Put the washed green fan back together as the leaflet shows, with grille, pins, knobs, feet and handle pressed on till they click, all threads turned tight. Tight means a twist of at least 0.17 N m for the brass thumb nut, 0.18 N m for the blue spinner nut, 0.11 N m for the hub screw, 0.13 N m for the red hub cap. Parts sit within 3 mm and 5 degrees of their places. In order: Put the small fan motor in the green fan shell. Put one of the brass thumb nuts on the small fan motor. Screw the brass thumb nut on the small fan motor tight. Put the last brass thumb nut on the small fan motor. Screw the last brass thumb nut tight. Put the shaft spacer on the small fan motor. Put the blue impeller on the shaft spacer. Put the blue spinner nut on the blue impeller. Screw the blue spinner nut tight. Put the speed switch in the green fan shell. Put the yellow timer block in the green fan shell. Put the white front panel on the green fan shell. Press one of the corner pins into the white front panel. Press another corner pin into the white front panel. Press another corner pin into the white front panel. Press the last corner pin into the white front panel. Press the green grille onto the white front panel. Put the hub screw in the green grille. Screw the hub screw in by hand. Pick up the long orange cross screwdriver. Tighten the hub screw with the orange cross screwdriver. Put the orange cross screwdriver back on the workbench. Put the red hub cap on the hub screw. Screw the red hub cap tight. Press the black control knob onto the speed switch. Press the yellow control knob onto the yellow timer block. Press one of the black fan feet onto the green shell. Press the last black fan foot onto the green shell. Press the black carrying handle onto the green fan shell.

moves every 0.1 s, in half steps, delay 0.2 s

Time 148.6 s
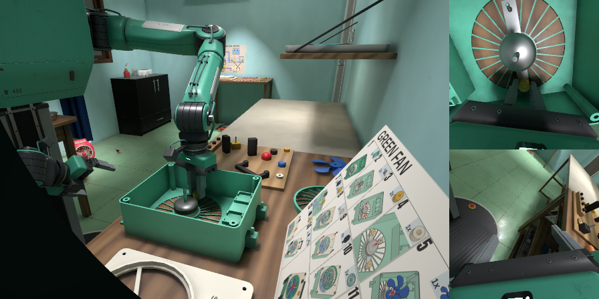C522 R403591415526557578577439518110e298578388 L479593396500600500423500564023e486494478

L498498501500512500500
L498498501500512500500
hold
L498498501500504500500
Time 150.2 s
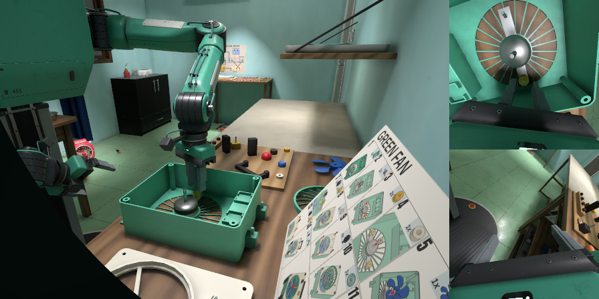C522 R403591415526557578577439518110e298578388 L479582397500600500429500570033e487488481

L498448499
L498476499
hold
hold
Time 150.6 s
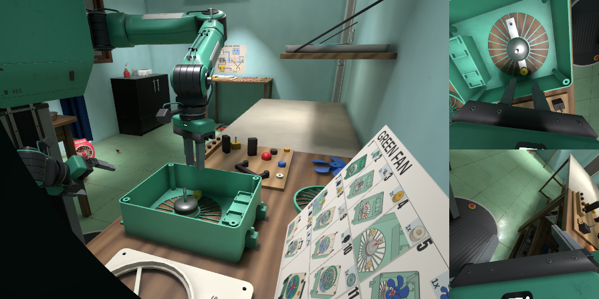C522 R403591415526557578577439518110e298578388 L479570396500600500429500570033e487481483

hold
L498498501
B500500499
B504501491
B512502476
B520503459
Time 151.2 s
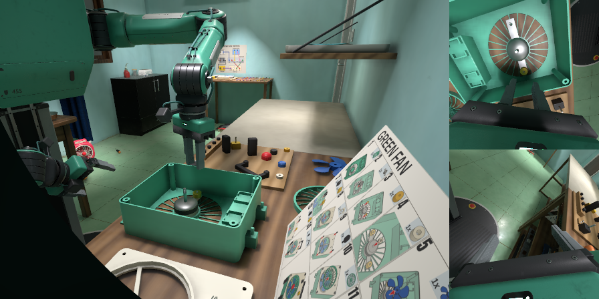C522 R403591414527557578577439518110e298578388 L479570395500600500429500571033e488481481

B526504445
B531505436
B533505432
B532505433
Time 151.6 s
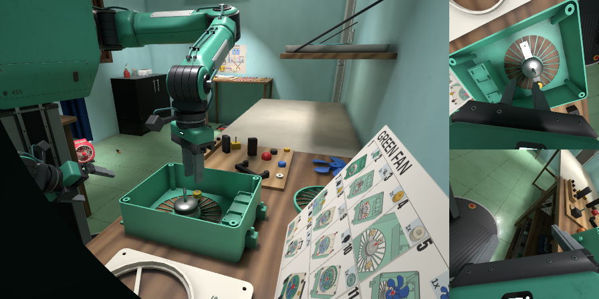C522 R408591402538557573579439506110e300578391 L480570371499600500441500581033e502481455

B529505439
B524504450
B516503465
B508501482
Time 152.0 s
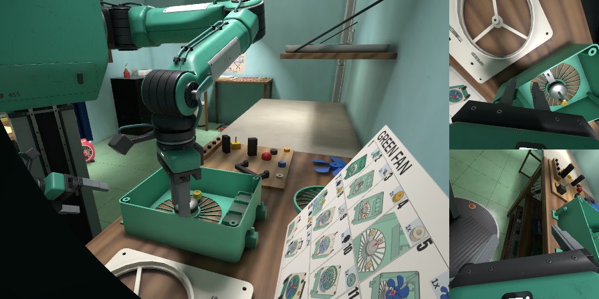C522 R411591386551557565579439491110e303578396 L477570343499600500456499590033e513481422

hold
hold
hold
hold
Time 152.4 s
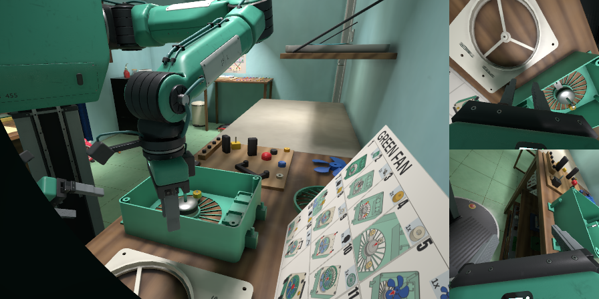C522 R410591384553557563578439489110e303578397 L475570339500600500459500591033e514481416

hold
hold
hold
L498484501
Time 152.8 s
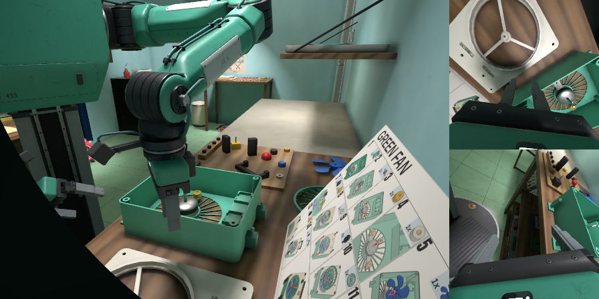C522 R411591384553557563579439489110e303578396 L475570339499600500459500591033e514481416

L499468502
L499458502
L498456501
L498470499
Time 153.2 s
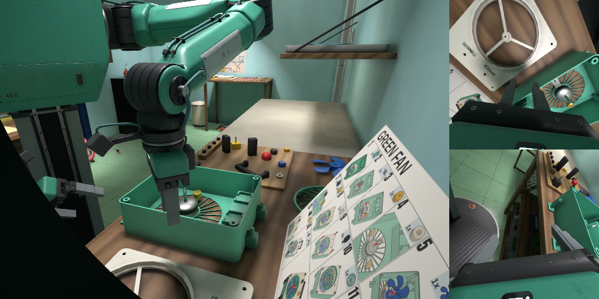C522 R411591384553557563579439489110e303578396 L475565339500600500459500591033e514479417

hold
hold
hold
hold
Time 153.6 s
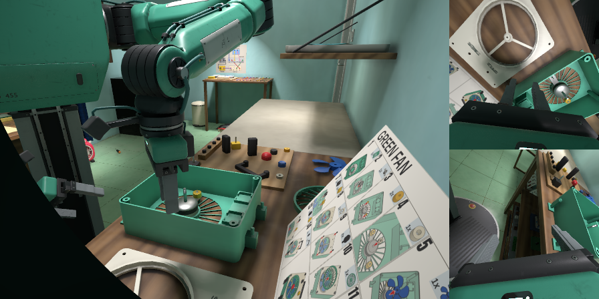C522 R411591384553557563579439489110e303578396 L475561339499600500459500591033e515477418

hold
Le503516505
Re502502499 L498498501e508550510
Le508578517
Le503586513
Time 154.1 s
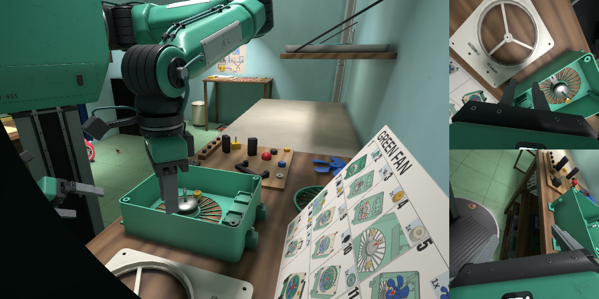C522 R411591384553557563579439489110e304579396 L475561339499600500459500591033e515482419

Le498588514
Le493588513
Le487588511
L499500502e481588507
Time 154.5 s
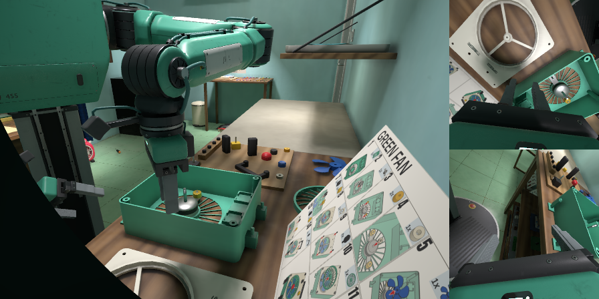C522 R411591384553557563578439489110e303578396 L475561339499600500459500591033e515500422

Le476586504
Le472582503
Le467582501
Le461580498
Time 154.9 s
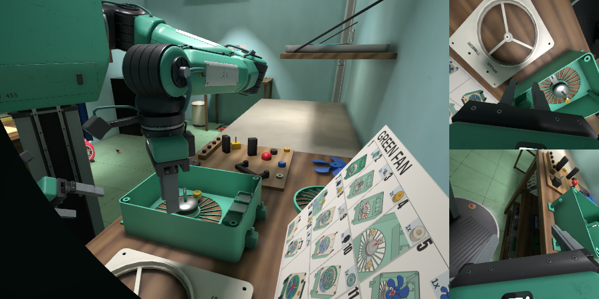C522 R411591384553557563579439489110e303578396 L475561339499600500459500591033e511518424

Le456578494
Le455570492
hold
Le488514497
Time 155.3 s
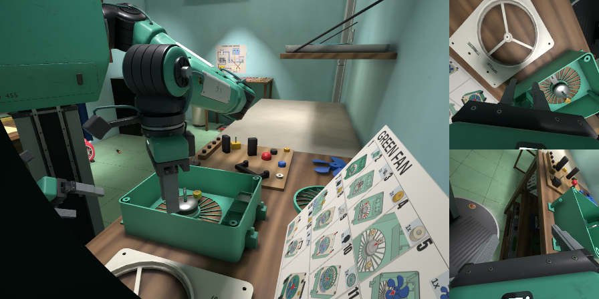C522 R411591384553557563579439489110e303578396 L475561339499600500459500591033e502534423

hold
hold
L499498502
L502500507500496500507
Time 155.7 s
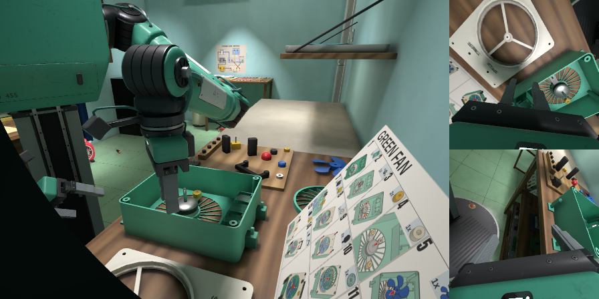C522 R411591384553557563578439489110e303578396 L475561339499600500459500591033e500536423

L509502521500488500500e517492523
L518504542500476500500e534480544
L531508568500462500500e551466574
L539512587500452500500e558454594
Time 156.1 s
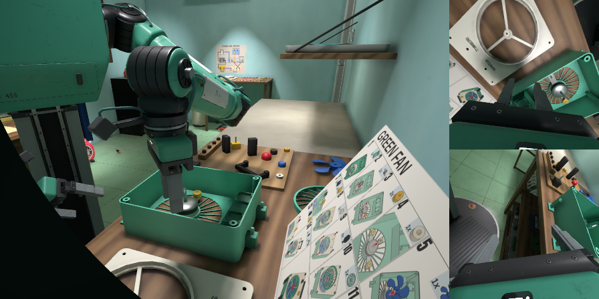C522 R411591384553556563578439489110e303578396 L477562343500600500451500587040e504534428

L543514594500446500500e553452605
L545514597500444500500e535472609
L545514597499444502500
L545514597499444502500
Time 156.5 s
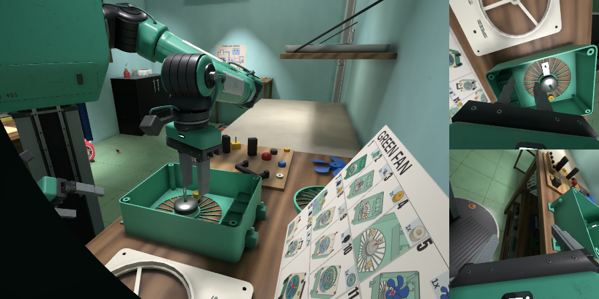C522 R411591384553557563578439489110e303578396 L486565362500600500422500563040e514526449

L545514597502444501500
L543516596502444501500
L543516594500444500500
L545514597500444500500
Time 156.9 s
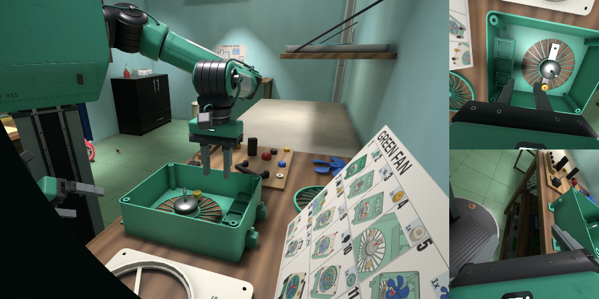C522 R411591384553557563579439489110e303578396 L496569383500600499403500525040e515524473

L545514597502446501500
L543514596502446501500
L543514594500444500500
L543514594500444500500
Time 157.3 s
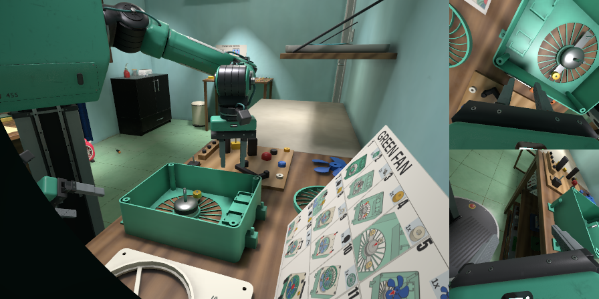C522 R411591384553557563579439489110e303578396 L507573406500600500402500479040e512516496

L543514596500444500500
L543514596502446501500
L545512597502444501500
L545512595500444500500
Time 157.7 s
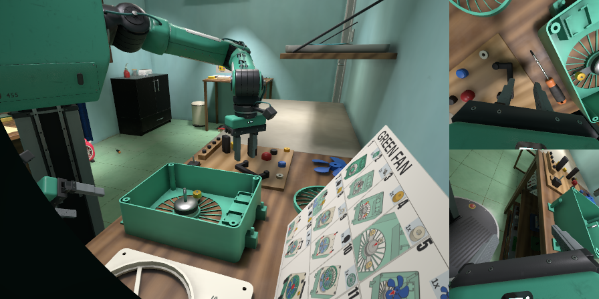C522 R411591384553557563579439489110e304578396 L516576424500600500416500446040e507501514

L543514594500444500500
L543514596500444500500
L543514596500446500500
L543512594500446500500
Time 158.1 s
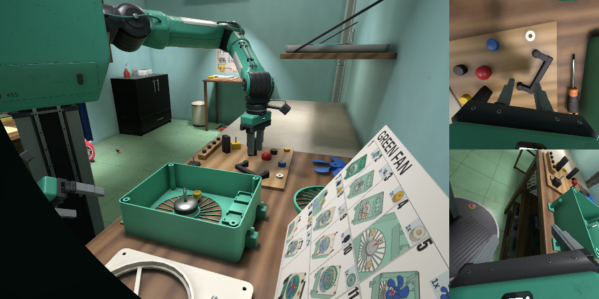C522 R411591384553557563579439489110e304578396 L525579445499600500446500416040e502482524

L545514595500444500500
L550512592500444500500
L560510584502446501500
L572506571502446501500
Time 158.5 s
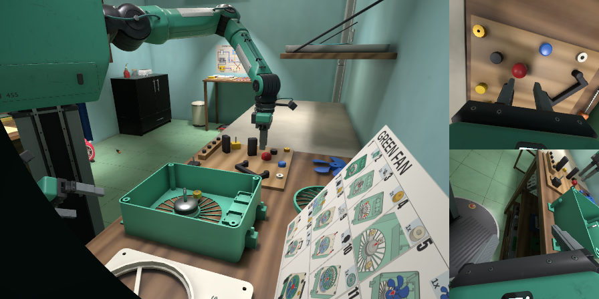C522 R411591384553557563579439489110e304578396 L536583465499600499484499401040e498470528

L584504558501444498500
L584502543501448498500
L569506529500460500500
L547510519500474500500
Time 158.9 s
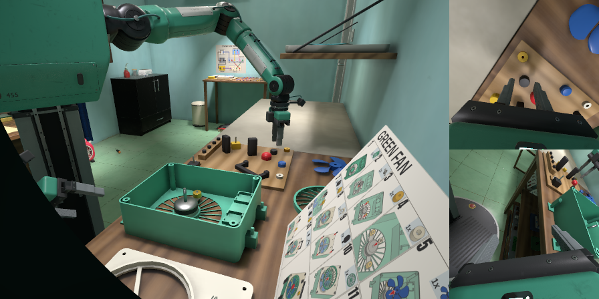C522 R411591384553557563579439489110e304578396 L553584478500600500524500403040e499472527

L524506511501488498500
hold
hold
hold
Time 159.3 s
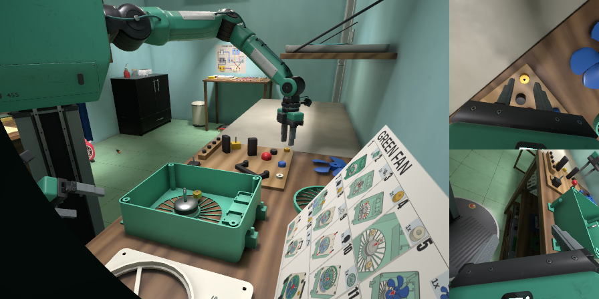C522 R411591384553557563579439489110e303578396 L560586481500600500536500407040e500476526

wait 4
L499496498
hold
hold
L498506501
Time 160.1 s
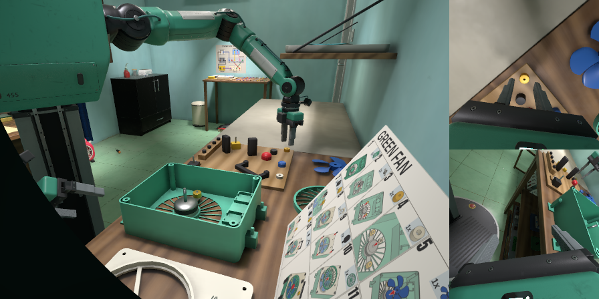C522 R411591384553557563579439489110e303578396 L560586480500600500535500406040e500476526

L498516501
L498528501
L498532499
L498526499
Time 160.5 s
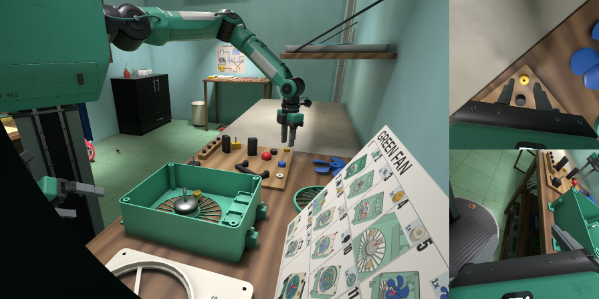C522 R411591384553557563579439489110e303578396 L560589481500600500535500406040e501478526

L498518499
hold
L498500501
hold
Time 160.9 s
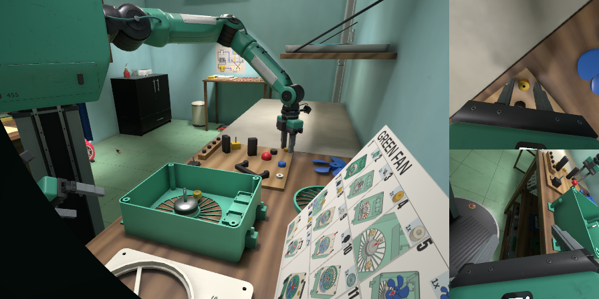C522 R411591384553557563579439489110e303578396 L560594480500600500535500406040e502482525

L498498501500500500460
hold
hold
hold
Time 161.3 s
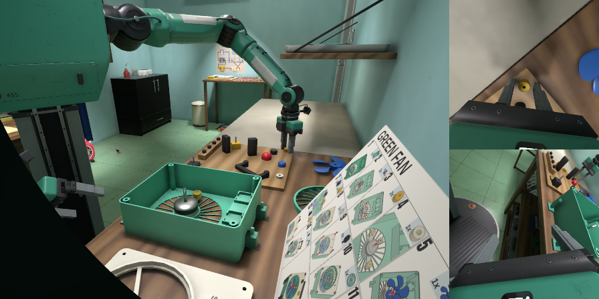C522 R411591384553557563579439489110e303578396 L560594481500600500535500406023e502482525

L496496499
hold
hold
hold
L483488508
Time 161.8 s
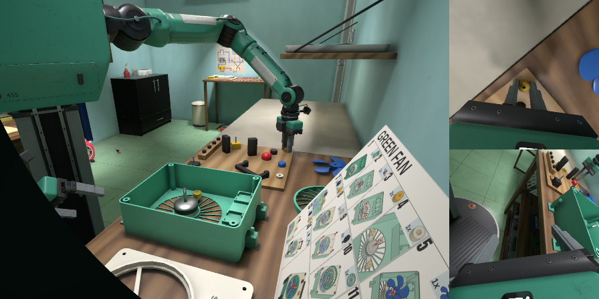C522 R411591384553557563579439489110e303578396 L560594481500600500535500406022e502481525

L467478516
L443468528
L423462533
L411452530
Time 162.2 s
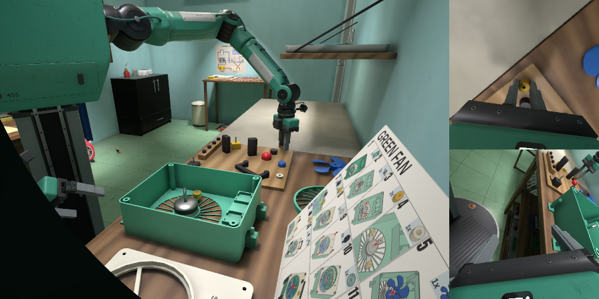C522 R411591384553557563579439489110e303578396 L554590484500600500535500406022e499473527

L408446519e464414511
L416442490500496500500e464430511
L428440460500494500500e474448503
L441442435499492502500
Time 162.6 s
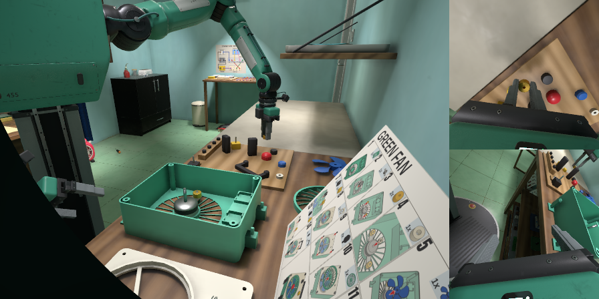C522 R411591384553557563579439489110e304578396 L535580487501600500536500407022e492454529

L451444421499492502500
L454446415499492502500
L454448415500490500500
L453454413500490500500
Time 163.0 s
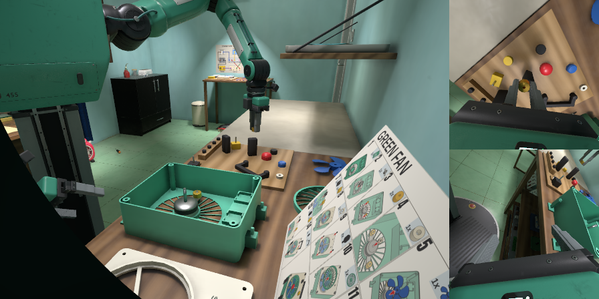C522 R411591384553557563579439489110e304578396 L524568471500600500542500409022e490449529

L451464410500492500500
L448478408499492502500
L447490405498490501500
L449496406498490499500
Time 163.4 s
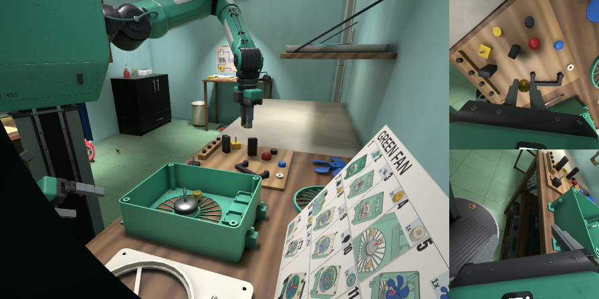C522 R411591384553557563579439489110e304578396 L513561449499600500549501413022e494457528

L448498408500492500500
L446500407500492500500
L447502405500490500500
L447502405500490500500
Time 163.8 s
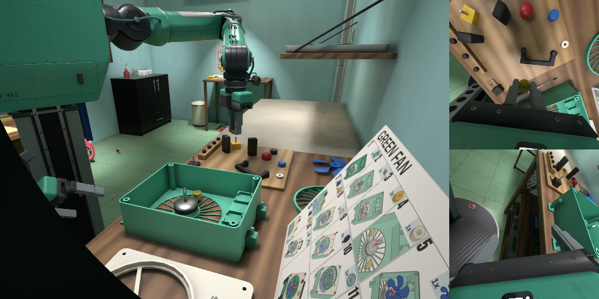C522 R411591384553557563579439489110e304578396 L504561432499600500554500416022e504487522

L447500405500492500500
L447500405501492498500e518622387
L447500405501490498500e513600379
L447500405498490499500e512572379
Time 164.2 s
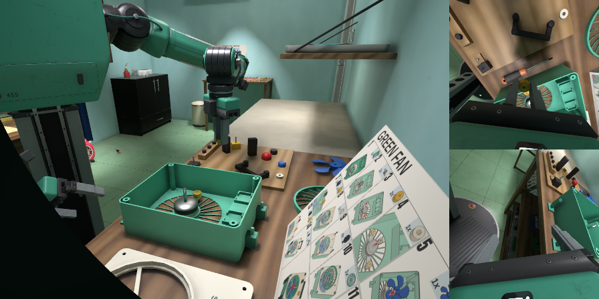C522 R411591384553557563579439489110e304578396 L493561412500600500560500420022e508520502

L445500405498492501500e513544381
L447500405500492500500e517520382
L446500407500492500500e509516382
L446500407498492499500e506506386
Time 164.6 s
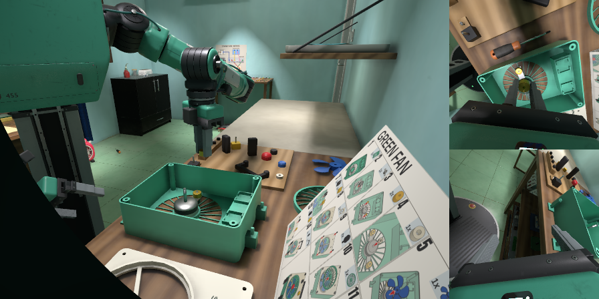C522 R411591384553557563579439489110e304578396 L481562388500600500566500425022e511531475

L448504409498490499500e496510391
L454524415498490499500e482522406
L461550430499492502500e472534433
L474578458e472538472
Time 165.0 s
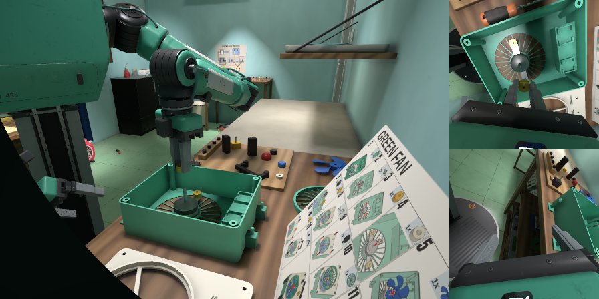C522 R411591384553557563579439489110e304578396 L472564371500600500570500429022e510534452

L488594484498498499500e476536504
L498584499e483528518
L499562502e487520517
L499536502e493512511
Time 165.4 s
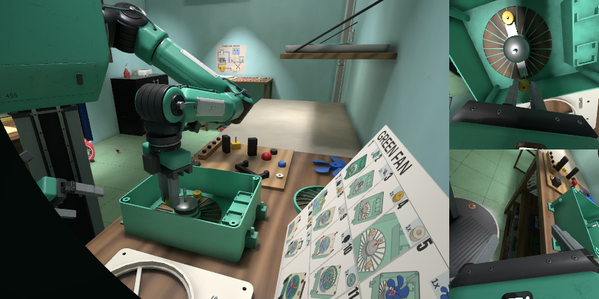C522 R411591384553557563579439489110e303578396 L469584366500600500572500430022e505541449

L499514502
hold
hold
hold
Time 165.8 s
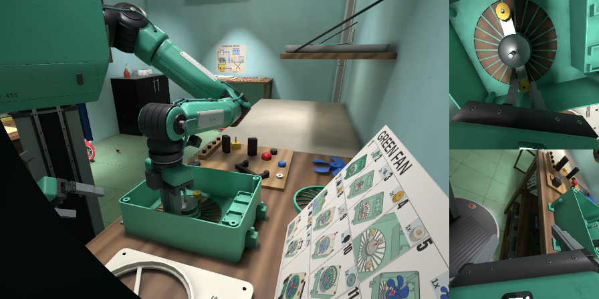C522 R411591384553557563579439489110e303578396 L469587366500600499572500430022e504543451

hold
hold
L499500502
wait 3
L498498501
L497502503502500501500
L497504503
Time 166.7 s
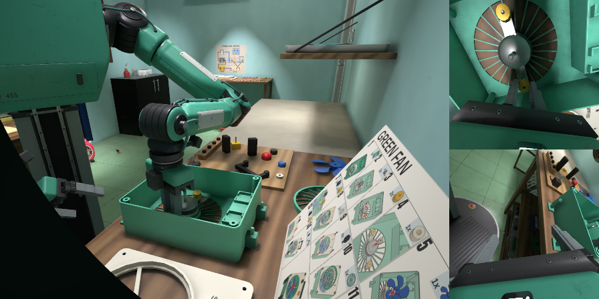C522 R411591384553557563579439489110e304578396 L469587366500600499572500430022e504543451

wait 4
L498498499
L498500499
L498506499
L498510501
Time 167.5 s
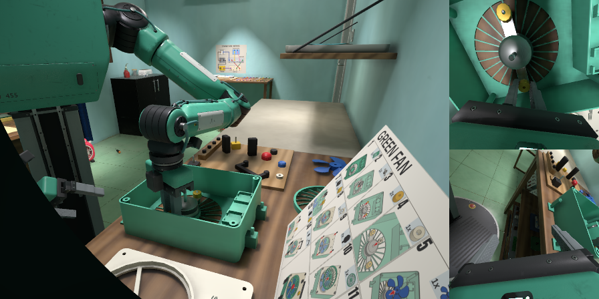C522 R411591384553557563579439489110e304578396 L469588366499600500572501430022e504543451

L498510501
L499508502
L500508500
L498510499
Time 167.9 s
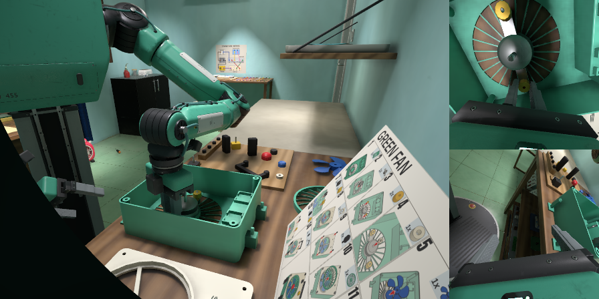C522 R411591384553557563579439489110e304578396 L469590366499600500572501430022e503544452

L498510501
L498508501
hold
hold
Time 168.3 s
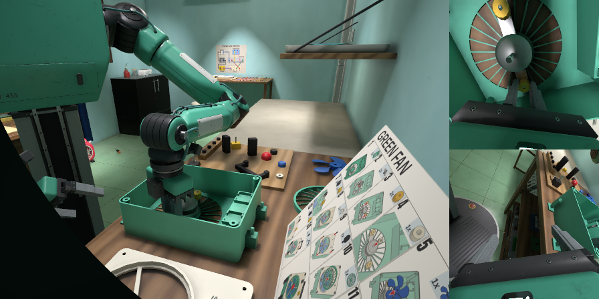C522 R411591384553557563579439489110e304578396 L469592366500600500572500430022e503545452

L498502501500542500500
L498502501500586500500e522468494
L498502501500606500500
L498502501500608500500
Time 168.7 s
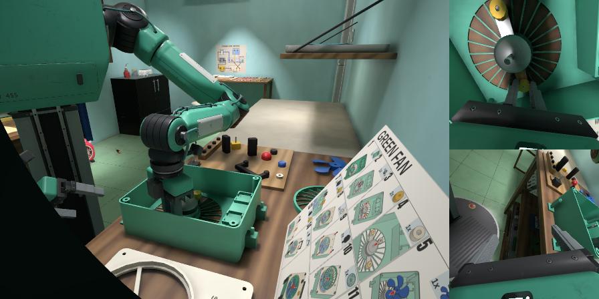C522 R411591384553557563579439489110e304578396 L469592366500600500556500417022e505542451

L498502501500608500500
L498502501498608499500e522466489
L498502501498608499500
L499502502500608500500
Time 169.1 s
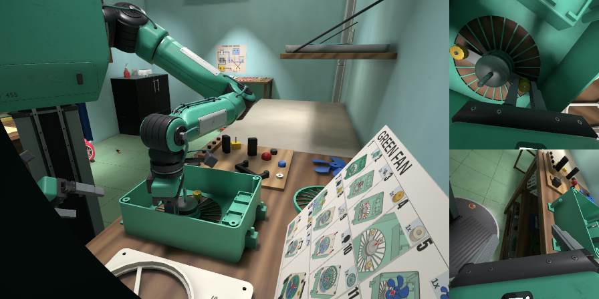C522 R411591384553557563579439489110e304578396 L469593366500600500481500402022e509535449

L499502502500608500500
L499502502500608500500e514466487
L499502502500608500500
L499502502501608498500
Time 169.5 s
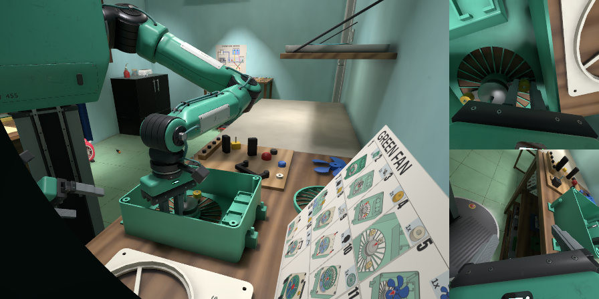C522 R411591384553557563578439489110e304578396 L469593366500600500417500444022e513528447

L500502500498606499500
L500502500498606499500
L500502500501608498500e510470484
L500502500501608498500
